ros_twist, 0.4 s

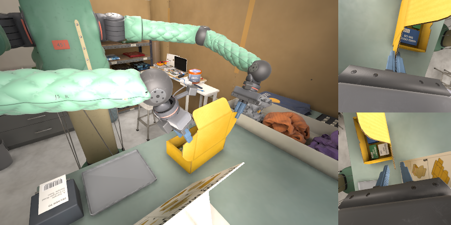R 794 189 234, 4 46 -89, 99 10 10, 30. L 762 515 184, 2 -44 -90, -99 -10 3, 2. Base. Camera 1095 -71 560, -71 47 -51, 55 83 0

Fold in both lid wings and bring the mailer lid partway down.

right_twist: {linear: {x: 0.013, y: -0.017, z: -0.021}, angular: {x: -0.02, y: 0.27, z: 0.02}}
right_gripper: {position: 0.030}
left_twist: {linear: {x: 0.000, y: 0.000, z: 0.000}, angular: {x: 0.00, y: 0.00, z: 0.00}}
left_gripper: {position: 0.000}
cmd_vel: {linear: {x: 0.000, y: 0.000}, angular: {z: 0.000}}
